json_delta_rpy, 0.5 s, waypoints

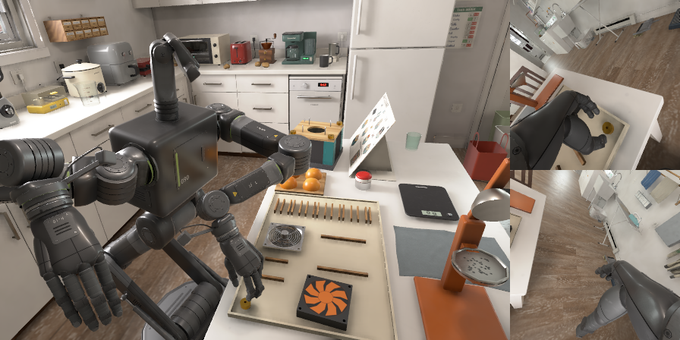R 275 -457 1067, 0 0 -100, 94 -35 0, 96, tips 15 -12 123, 21 106 124, 4 106 125, -13 107 122, -28 104 102. L 358 -183 823, 0 0 -100, -96 28 0, 40, tips 15 -19 125, 23 -74 125, 6 -75 125, -10 -40 66, -21 -39 59. Base. Camera 676 -637 1452, -44 76 -47, 88 47 -6

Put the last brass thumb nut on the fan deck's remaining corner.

{"right": {"position": {"x": 0.0, "y": 0.2, "z": 0.0}, "rotation": {"roll": -0.1, "pitch": 0.0, "yaw": 0.0}}, "left": {"position": {"x": 0.7, "y": 1.6, "z": -18.2}, "rotation": {"roll": -0.3, "pitch": 0.3, "yaw": -0.5}, "grip": 0.35, "thumb": {"thumb_x": 0.0, "thumb_y": -6.0, "thumb_z": -1.0}, "index": {"index_x": 0.0, "index_y": 2.0, "index_z": 0.0}, "middle": {"middle_x": 0.0, "middle_y": 3.0, "middle_z": -1.0}, "ring": {"ring_x": 0.0, "ring_y": -0.1, "ring_z": -0.5}, "little": {"little_x": 0.2, "little_y": 0.0, "little_z": 0.0}}, "base": {"forward": -0.1, "left": -0.1, "turn_left": 0.0}}
